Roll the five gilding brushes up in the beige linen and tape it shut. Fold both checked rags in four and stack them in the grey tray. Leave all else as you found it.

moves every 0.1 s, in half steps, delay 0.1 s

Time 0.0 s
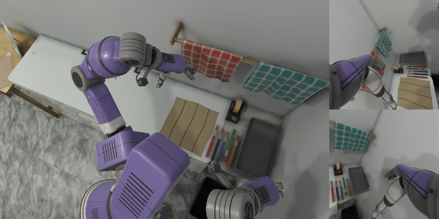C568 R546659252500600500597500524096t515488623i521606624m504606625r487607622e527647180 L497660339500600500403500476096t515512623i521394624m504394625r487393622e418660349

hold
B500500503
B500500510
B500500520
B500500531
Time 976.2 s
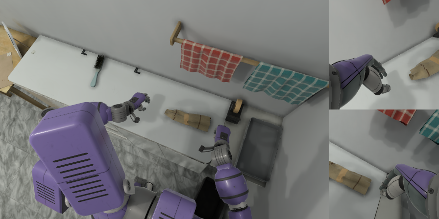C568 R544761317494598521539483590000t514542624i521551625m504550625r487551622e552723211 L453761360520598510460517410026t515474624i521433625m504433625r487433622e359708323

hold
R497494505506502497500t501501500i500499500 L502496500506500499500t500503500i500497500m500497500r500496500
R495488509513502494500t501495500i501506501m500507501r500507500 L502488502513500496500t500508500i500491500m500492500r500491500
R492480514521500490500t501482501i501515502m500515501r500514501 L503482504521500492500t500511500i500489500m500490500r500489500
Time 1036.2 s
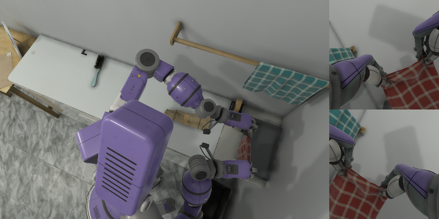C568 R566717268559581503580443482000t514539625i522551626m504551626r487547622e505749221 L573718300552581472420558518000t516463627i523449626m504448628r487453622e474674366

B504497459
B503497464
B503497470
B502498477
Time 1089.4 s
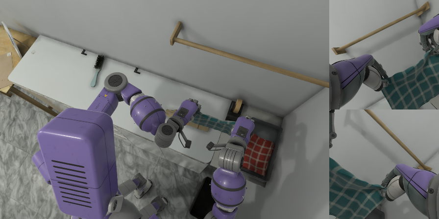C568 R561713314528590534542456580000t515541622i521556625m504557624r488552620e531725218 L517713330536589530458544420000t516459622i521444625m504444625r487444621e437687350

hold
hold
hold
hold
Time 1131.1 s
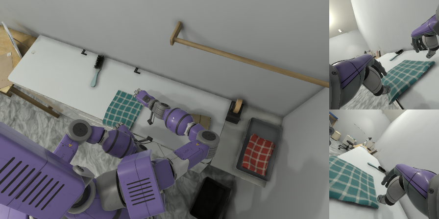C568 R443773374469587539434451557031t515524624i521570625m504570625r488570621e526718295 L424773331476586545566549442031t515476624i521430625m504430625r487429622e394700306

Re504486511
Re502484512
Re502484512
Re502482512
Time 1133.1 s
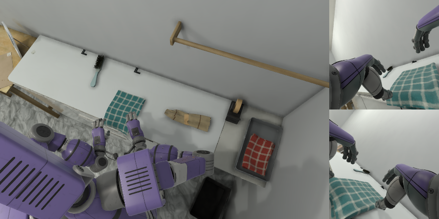C568 R431768337479572566483431571058t515510624i521583625m504583625r488584621e519735276 L395771334502572570517568429058t515490624i521417625m504417625r487416622e347705301

R461520450509522505500 L463518506511526502500e422518451
R462522456509522507500 L467522506511526502500e433516453
R468522467509522507500 L472522505511528502500e448512456
R472530477511522506500 L479528506512528500500e463514462
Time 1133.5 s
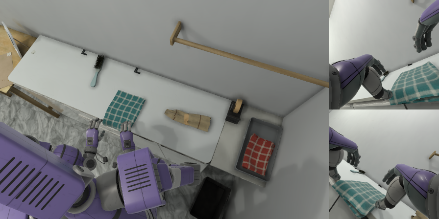C568 R424773327488566574499426567058t515510624i521583625m504583625r488584621e504747266 L388775335514566574502574433058t515490624i521416625m504417625r487416622e332708291

R471546485511522504500 L483542509512526500500e480524469
R472556491508520501500 L488552510510524498500e491534473
R475558496508520501500 L492554514508522499500e499540470
R480554499508516501500 L496550513506518499500e503542471
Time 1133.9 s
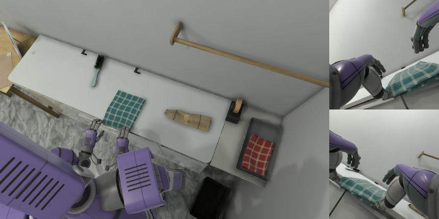C568 R418784325499560580510421560058t515510624i521583625m504583625r488584621e488753262 L386785338529560575490579440058t515490624i521416625m504417625r487416622e330715284

R486544500506512501500 L500540510506514499500e506536477
R494530501502508500500 L501526506502508500500e505526485
L501510504500504500500e503510491
R500502500 Le500502498
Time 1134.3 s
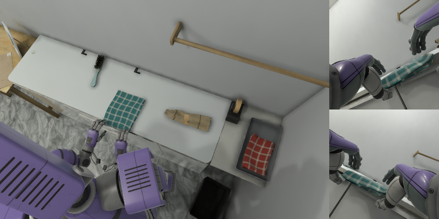C568 R416790326504557582514419556058t515510624i521583625m504583625r488584621e480755261 L386791339534558574486581443058t515490624i521416625m504417625r487416622e331720280

hold
hold
R500500502 L500498502
R503502506 L501502506
R504502510 L504502510e503508493
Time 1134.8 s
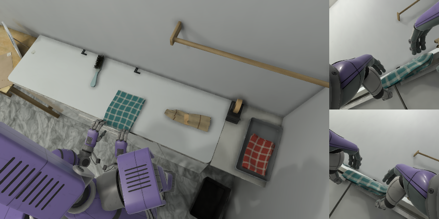C568 R416790326504558581514419557058t515510624i521583625m504583625r488584621e480755261 L386791340534558574486581443058t515490624i521416625m504417625r487416622e331720280

R504502510 L504502511e503510491
R504502510 L502504512e504508497
R504502510 L504504510e504506499
R504500510 L504502510e504506499
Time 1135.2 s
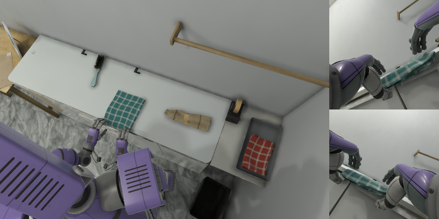C568 R417791328504558581514419557058t515510624i521583625m504583625r488584621e480754262 L387792342534558574486581443058t515490624i521416625m504417625r487416622e332722279

R504500510 L504500510e504504499
R504500510498500500500 L506500509e504506499
R504500510 L506500511e504504501
R506500509 L504500511e504506501
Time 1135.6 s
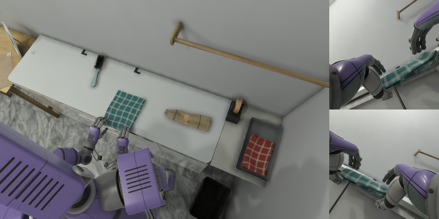C568 R418791330504559581514419558058t515510624i521583625m504583625r488584621e481754263 L388792344534558574486581443058t515490624i521416625m504417625r487416622e332723279

R506500509 L504500511e504504499
R504498510 L504500510e504504499
R503500508 L506500509e504504499
R503500508 L506500509e504506499
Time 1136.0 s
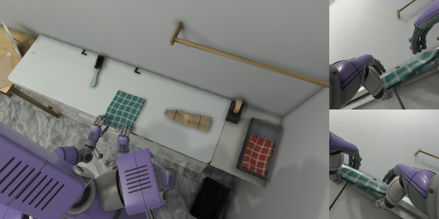C568 R419791332504558581514419557058t515510624i521583625m504583625r488584621e482754264 L389792347534558574486581443058t515490624i521416625m504417625r487416622e333723279

R503500508 L504500511
R503500508 L504500510
R504500510 L504500511
R504500510 L504500511e504506497
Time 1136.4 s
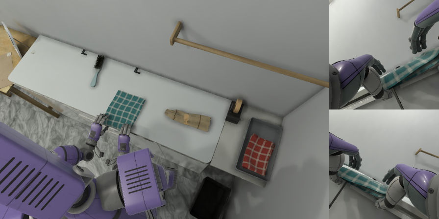C568 R420791334504559581514419558058t515510624i521583625m504583625r488584621e482754265 L390792349535558574486581443058t515490624i521416625m504417625r487416622e334724280

R503498508 L506500509e501510494
R503498506 L503500508e501508496
R503500504
hold
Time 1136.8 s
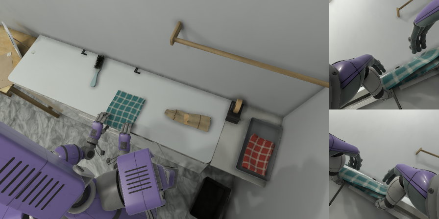C568 R420791335504559581514420558058t515510624i521583625m504583625r488584621e483754266 L391792351534558574486581443058t515490624i521416625m504417625r487416622e334725279

hold
hold
R500498498502500500500t500506500i500495500m500496500r500495500 L499502494t500494500i500505500m500505500r500504500
R497498496t500511500i500489500m500490500r500490500 L496502490t500488500i500510500m500510500r500510500e494506487
R497500494t500513500i500488500m500488500r500488500 L494500489t500487500i500512500m500512500r500512500e491508481
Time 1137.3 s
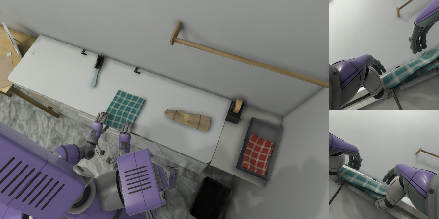C568 R421791335504558581514419557053t515513624i521580625m504581625r488581621e483754266 L391793350534558574486581443053t515487624i521419625m504419625r487418622e334726278

R499500494t500507500i500493500m500493500r500493500 L494498489502500500500t500499500i500501500m500501500r500507500e489506484
R499498494t500504500i500499500m499500500r500495500 L496496489t501496499i500503499m500501499r500506500
R499496492t500507499i500497500m500499500r500496500 L496494489t500501500i500503500m500503500r500502500
R497496492t500508498i500496499r500496500 L496490490t500497500r500503500
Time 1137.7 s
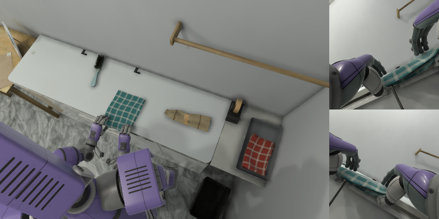C568 R420790334504558581514419557035t515522624i521571625m504572625r488571621e483754265 L390792348534558574486581443040t515480624i521425625m504425625r487428622e332726275

R497496494t500508498i500494499m500496499r500497500 L496492490t500497500i500504500m500504500
R497492494t500507498i500495499m500496499r500497500 L497490492t500496500m500503500
R499492494t500506499i499496499r500497500 L499488492t500496500i500503500r500505500
R499492496t501506499i499496499m500497500 L499488494t500500501i500501500r500501500
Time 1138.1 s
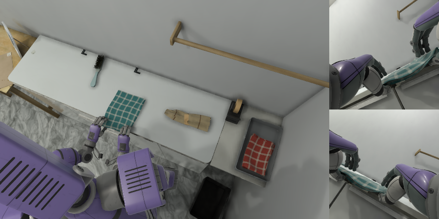C568 R420789333504558581514419557021t515531622i521566624m504569624r488567621e483754264 L389790346534558574486581443031t515476624i521431625m504430625r487431622e329725274

R500492498t501505500i500496500m500497500r500498500 L498488498t500498500i500501500m500501500r500503500
Rt500502500i500498500r500498500 L500492500t499500500i500499500r500498500
R500498500t500498501i500500501r500497500 Lt500499500
Rm500499501r500496500
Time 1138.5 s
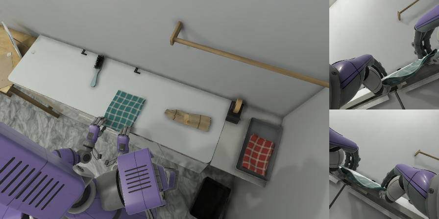C568 R420788332504558581514419557011t516537622i521561624m504566624r488563621e483754264 L389788345534558574486581443027t515474624i521432625m504432625r487433622e328724273

Rt499496502
Rt499496501 Lm500499500
Rm500499500r500498500
hold
hold
